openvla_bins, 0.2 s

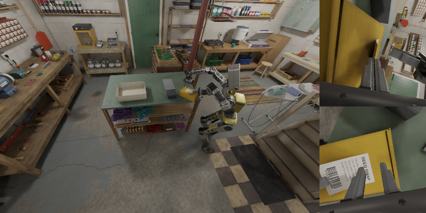R 363 -276 1579, -12 77 63, -80 -45 40, 28. L 464 -206 1560, -82 -14 55, -23 -80 -55, 0. Base. Camera 1925, 3 -70 -72

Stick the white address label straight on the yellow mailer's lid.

128 130 130 128 128 128 66 128 128 128 128 128 128 0 128 128 128
